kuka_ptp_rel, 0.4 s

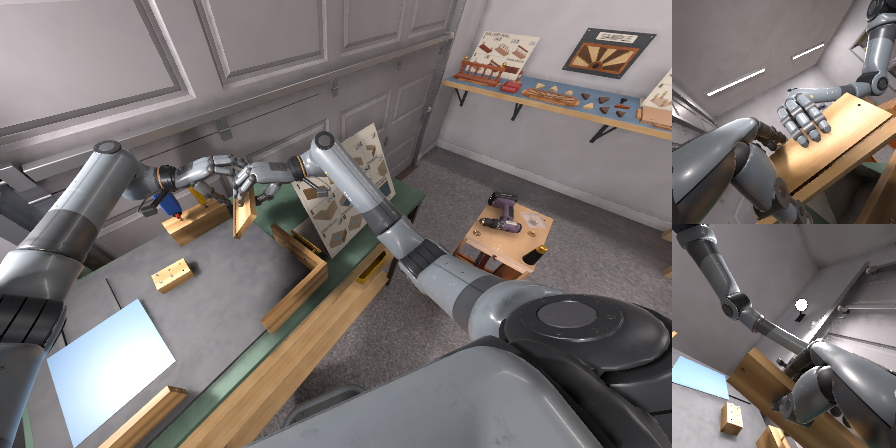R joints 39 18 -14 86 102 -72 -60, 590 48 251, 0 71 -70, -4 70 71, 8, tips 17 34 123, 25 59 125, 6 58 125, -13 57 121. L joints 58 37 -33 54 135 -77 -81, 664 72 245, 0 -71 -70, 1 70 -71, 96, tips 17 10 123, 29 -103 124, 6 -104 125, -18 -104 121. Torso joints 724. Base. Camera 125 -26 636, 62 -22 -75, -33 -94 0

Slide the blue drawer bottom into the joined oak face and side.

R: PTP_REL {A1 -2.18, A2 2.26, A3 -3.27, A4 6.36, A5 -8.48, A6 7.28, A7 11.16}
R: GRIP(0.0)
L: PTP_REL {A1 -1.25, A2 5.49, A3 0.50, A4 4.24, A5 -1.05, A6 -0.68, A7 3.40}
L: GRIP(81.3)
L: SET_thumb({thumb_x -0.1, thumb_y -12.1, thumb_z 1.0})
L: SET_index({index_x -0.9, index_y 9.4, index_z -0.3})
L: SET_middle({middle_x 0.0, middle_y 6.8, middle_z 0.0})
L: SET_ring({ring_x 0.9, ring_y 8.0, ring_z 0.0})
